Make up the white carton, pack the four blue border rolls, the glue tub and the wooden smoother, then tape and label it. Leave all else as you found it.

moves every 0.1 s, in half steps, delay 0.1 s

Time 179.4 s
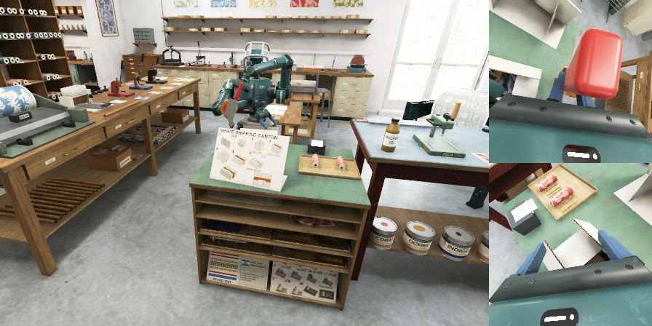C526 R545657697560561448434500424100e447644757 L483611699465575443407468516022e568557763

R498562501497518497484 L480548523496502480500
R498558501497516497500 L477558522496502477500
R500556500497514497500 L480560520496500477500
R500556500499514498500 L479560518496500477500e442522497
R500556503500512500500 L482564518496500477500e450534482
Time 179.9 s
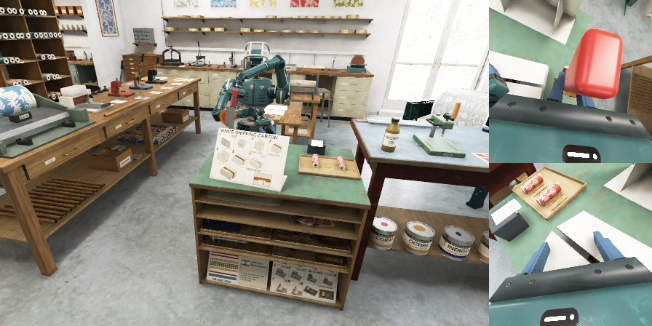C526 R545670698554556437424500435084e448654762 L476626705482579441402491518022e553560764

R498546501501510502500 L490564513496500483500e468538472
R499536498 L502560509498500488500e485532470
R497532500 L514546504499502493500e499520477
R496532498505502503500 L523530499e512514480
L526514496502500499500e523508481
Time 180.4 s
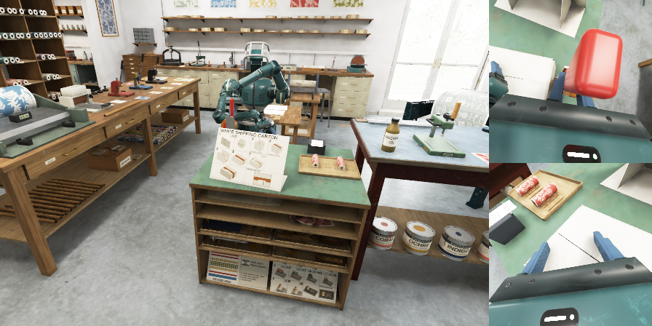C526 R546672698553553433422500438084e449658764 L478641707491578439402503518022e550567757

L525504495e524504485
L520500493e513500494
hold
L510500497
hold
L510496497
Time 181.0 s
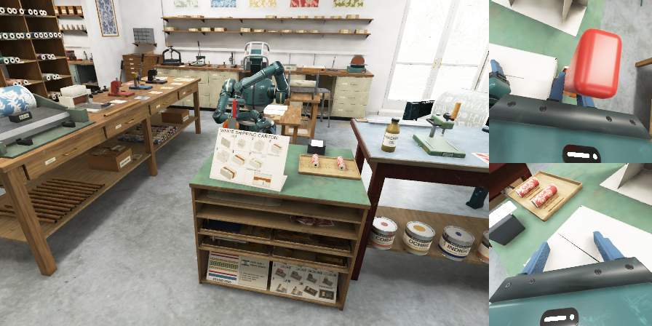C526 R545672698553552433422500438084e449658764 L480641707488579440402499518022e554568755

R496530498 L510482497
R496528498 L509466495
R496526498 L509460495
R496524498 L510460497
L509462495
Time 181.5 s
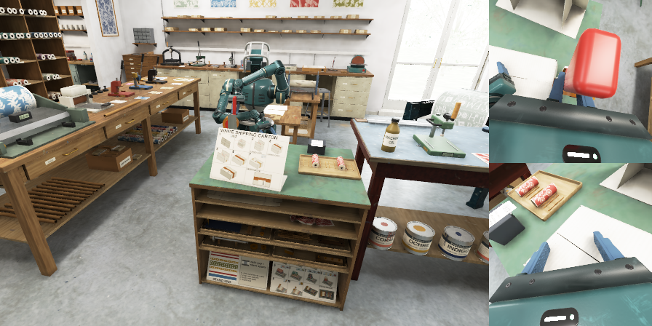C526 R545672698552553433421500438084e449658763 L480634707488579440402499518022e556566756

L510466494
L516476494
L520490496
R496522498 L522498495499500498500
L523500493500500503500
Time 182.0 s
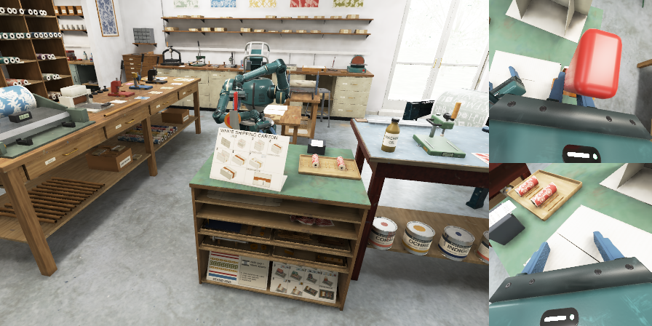C526 R545672698552553434421500438084e449658763 L484628706491579439402503518022e559563757

L522500495502500506500
L522502495
L515504495500500503500
hold
hold
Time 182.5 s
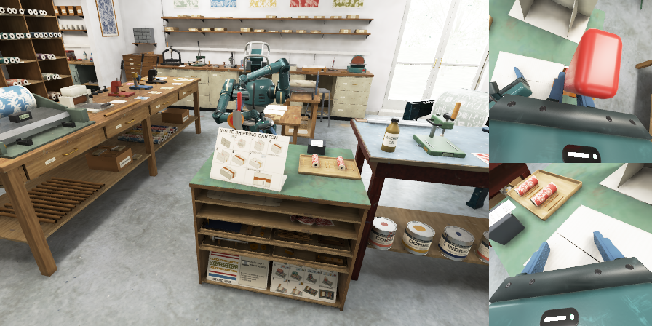C526 R545672698552554434421500438084e448658763 L488628705489579439402500518022e564563757

hold
R493500511508512506476 L516504494502500506500
R488482526512522508500 L532504491502500509500
R484474546511528507500 L528504492
R474484562507532505500e503492495
R472498563504530502500e496486493
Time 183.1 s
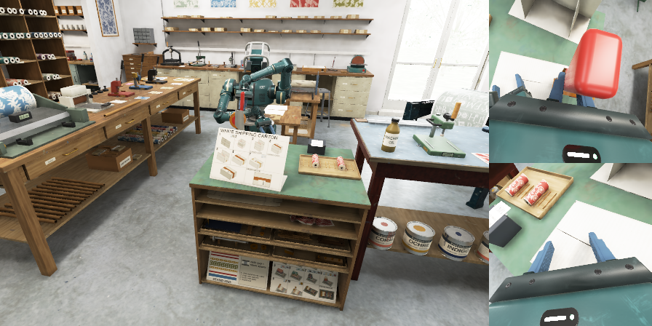C526 R542669706538560430412500452060e451657762 L493628704486578440402497518022e570562757

R476510552503526503500e496484493
R487526527503514503500e495484494
R497538508e490486495 L506506498503500503500
R498528501500502500500e495492497 L533506493503500510500
L566506488506500519500
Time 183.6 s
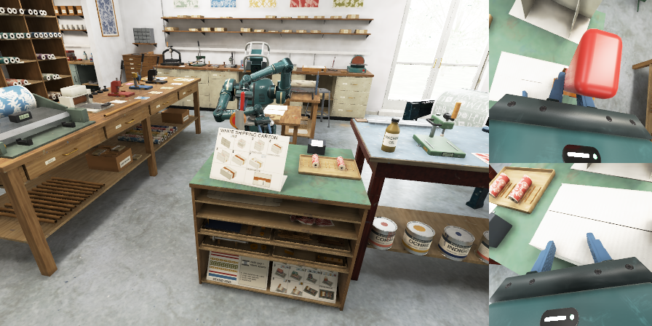C526 R538673715528560425406500466060e449653761 L494628704485578440402496518022e574562756

L585508483505500522500
L587510481505500522500
L585510483507498520500e604524511
L584512481506498519500e601532514
L584514481504500517500e607558506
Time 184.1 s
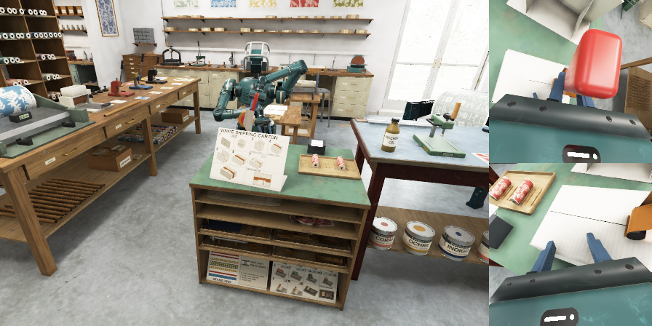C526 R538673715527559424406500466060e449653761 L516627700468576443405473517022e604568758

L584518481504500517500e609572507
L584522481506500519500e603584512
L584526481504500517500e590582523
L585530483505500515500
L585532483505500512500
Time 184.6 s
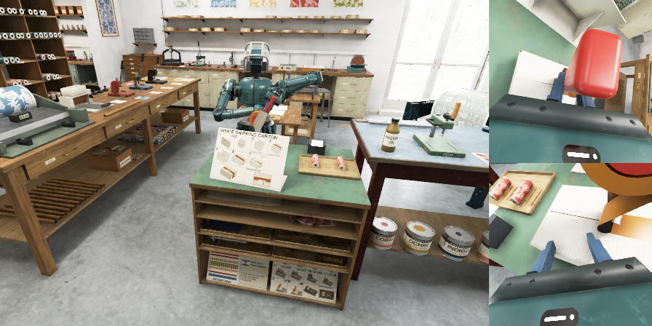C526 R538673715527559424406500466060e449653761 L538629696451568446414452516022e632590765

L585532483505500512500
L587532481505500512500
L585532480505500512500
L584532481506500510500
L585530480505500509500
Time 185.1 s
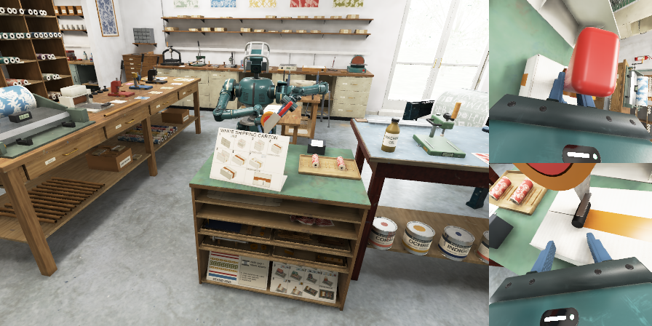C526 R538673715527559424406500466060e449653761 L560634692438558448426434514022e645608778

L585528480503500510500
L584528481505500512500
L582526482505500512500
L566518485502500506500
L552512487500498500500
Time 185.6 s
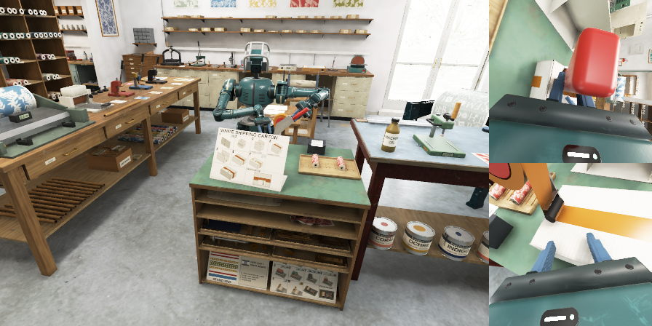C526 R538673715527559424406500466060e449653761 L582639689428548451439421511022e649616786

L538514489500498497500
L526520491502500499500
L513518494501500504500
L505514496500500506500
L494514500
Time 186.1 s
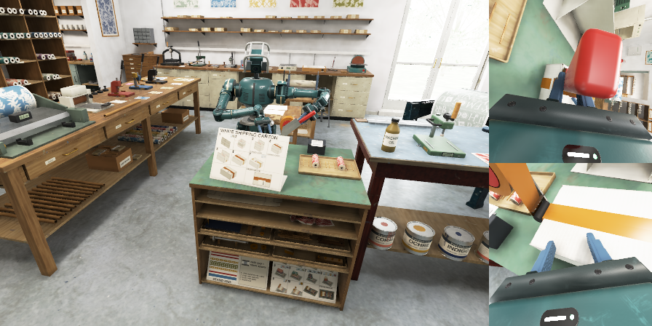C526 R538673715527559424406500466060e449653761 L589643687428548450440421511022e649617786

L487510500501500504500
L487506503
hold
hold
hold
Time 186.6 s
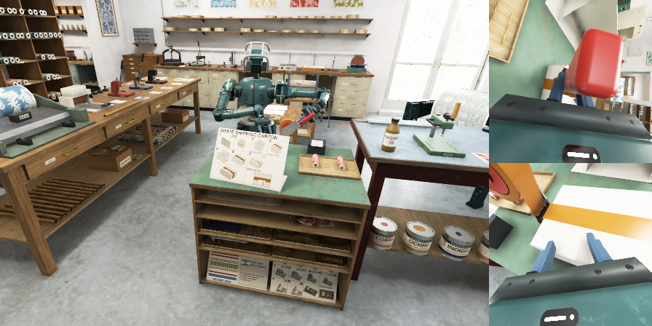C526 R538673715527559424406500466060e449653761 L588645687429549450438422511022e650617787

L493510501
L493526501
L493536501
L491534502502502506500
L485518505501502502500
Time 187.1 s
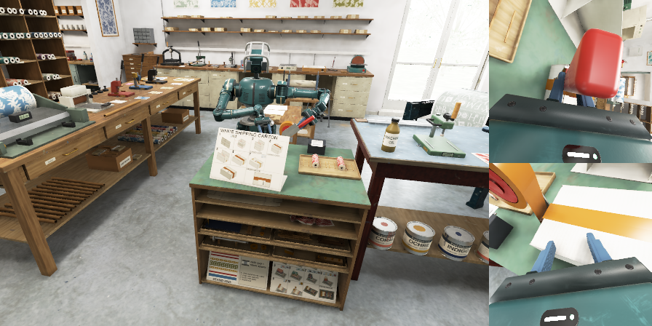C526 R538673715527559424406500466060e449653761 L588653687429549450438422511022e649618786

L480496504499502496500
L477484504499502493500
L479482503499500493500
L480482504499500493500
L481484503499502493500
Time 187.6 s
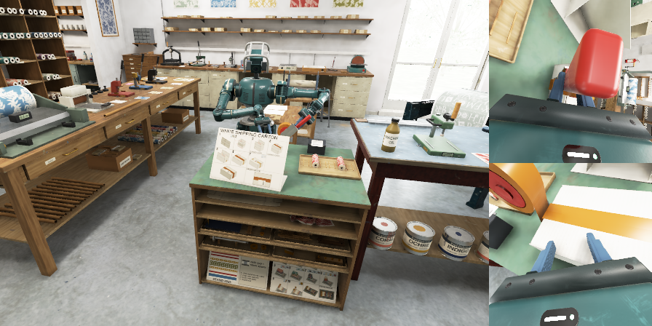C526 R538673715527559424406500466060e449653761 L584651688435557449429430512022e649617785

L481484503498502491500
L481484503498500491500
L484484503498500491500
L486484502496500493500
L492492499497500497500
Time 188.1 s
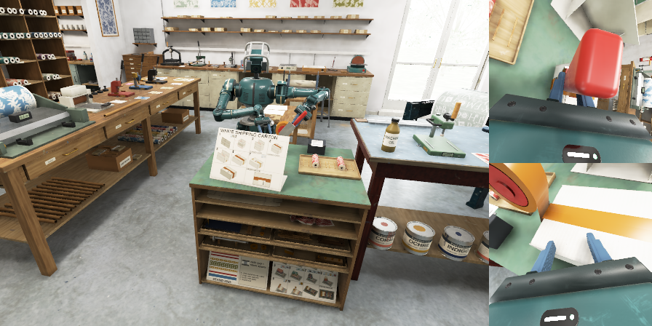C526 R538673715527559424406500466060e449653761 L580647689443563448421440514022e648615783

L497496500
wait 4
L499500498
L499500498501500504500
hold
hold
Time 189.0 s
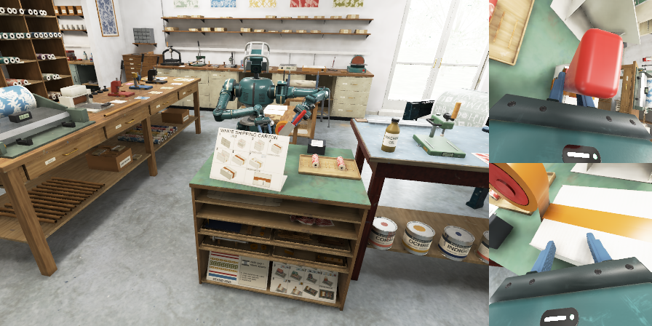C526 R538673715527559424406500466060e449653761 L580646689443563448421440514022e648615783

R496480498e496460483 L513476494501500502500
R492442499507498502500e492436475 L529454488500500500500
R474428504507496496500 L537450484503494503500
R449448514511492491500 L534464481508486506500
R425470517514488485500 L531486471516478515500
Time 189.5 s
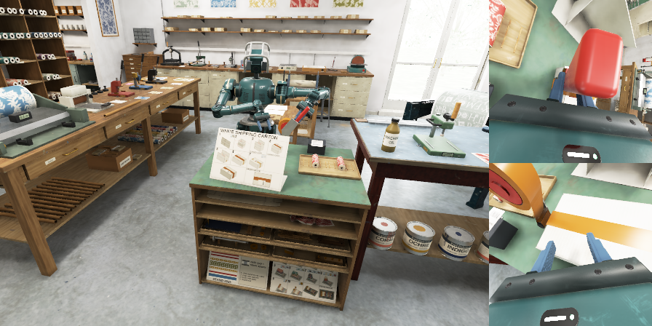C526 R534662716530563428407503464060e441644759 L586638686444564447421439510022e648613782

R409488520517484483500 L528506465524472525500
R402496523518484482500 L531516463527468529500
R403496525517484483500 L528514463527468529500
R401496526518484482500 L530516461527466529500e488484476
R402494523518484482500 L528516463526468528500e489488481
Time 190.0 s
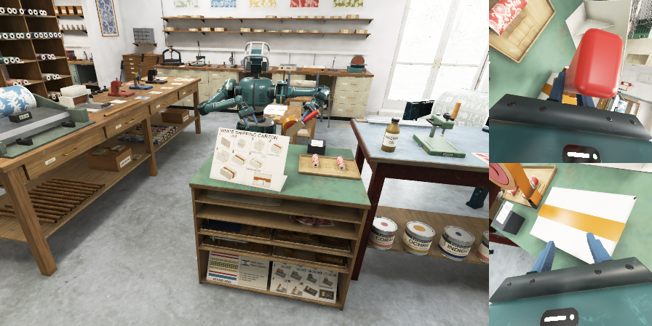C526 R508659721549567444415524453060e410644778 L594641676444564447440425474022e645610777

R406492520517482480500 L530514464525468529500e488492476
R411488513519482479470e443490581 L528516465527468529500e486494475
R413484500525480476500 L521516466526468528500
R419478488528476474500 L511518470525470526500
R427468473531472468500 L504522473526468528500
